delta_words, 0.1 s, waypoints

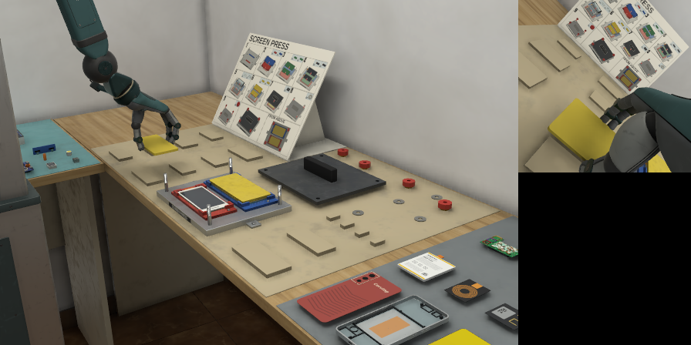R -269 480 1462, 1 100 1, 85 -1 53, 58, tips 15 10 125, 21 83 126, 4 83 126. Base. Camera 568, -1 36 93, 100 3 0

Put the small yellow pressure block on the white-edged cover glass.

R right 1 near 1 tipaway 0 close 15t500509500i500496500m500496500 B429500500
